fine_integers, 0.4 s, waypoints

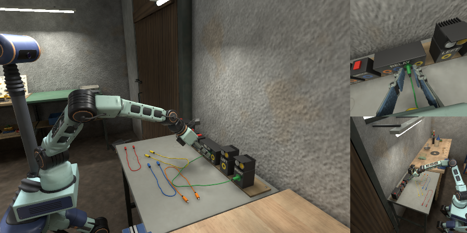R 712 -132 64, 66 3 -75, 4 -100 0, 28. Base. Camera 249 -970 559, 33 89 -30, 93 -36 -3
71231,-13188,6419,-29256,-569,-11060,2773,0,0,0

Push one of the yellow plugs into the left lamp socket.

66038,-10602,10401,-28655,-4309,-9653,2778,-5,1,0
